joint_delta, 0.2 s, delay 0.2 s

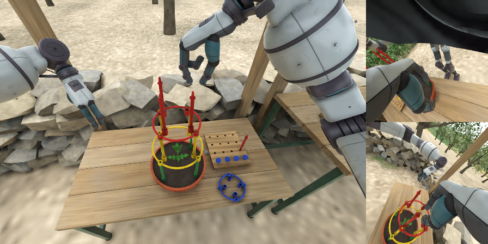R joints 79 31 -39 116 90 -95 -2, 538 -15 682, 0 0 -100, 20 98 0, 7, tips 21 38 153, 23 78 155, 9 54 92. L joints 91 69 -80 96 124 -96 -97, 546 393 483, -2 -1 -100, 60 80 -2, 56, tips 22 -19 153, 33 -96 154, 9 -96 154. Torso joints 548. Head 3 46. Camera 136 5 909, 70 4 -72, 5 -100 0

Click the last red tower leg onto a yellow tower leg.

R482553533447530488404501t500500500i500500500m500500500 L500500500500500500500499t500500500i500500500m500500500
